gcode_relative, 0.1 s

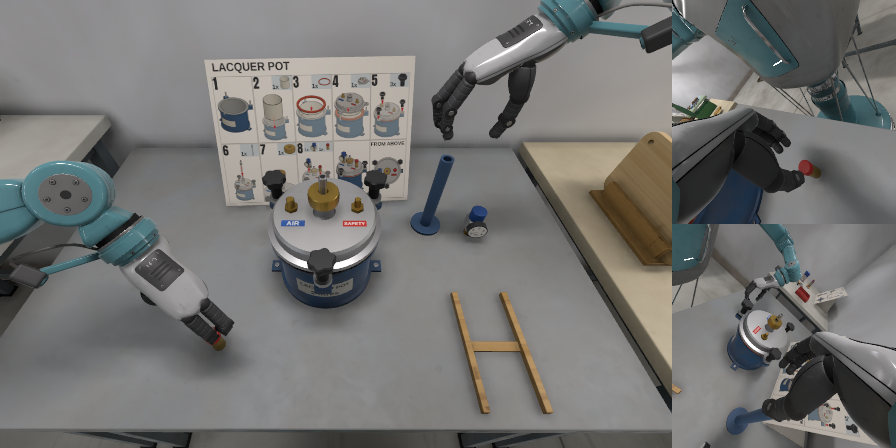R 560 -194 1033, 0 0 -100, 3 100 0, 52, tips 15 13 124, 21 81 125, 4 81 125. L 350 195 856, 0 0 -100, 49 87 0, 40, tips 15 -19 125, 21 -74 125, 4 -74 125. Base. Head 0 50. Camera 178 0 1279, 64 0 -77, 0 -100 0

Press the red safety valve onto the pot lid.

T1 G91 G1 X0.0 Y0.0 Z0.0 A0.0 B0.0 C0.0 S52.2
T2 G91 G1 X0.0 Y-0.5 Z-5.1 A0.0 B0.0 C0.0 S40.2
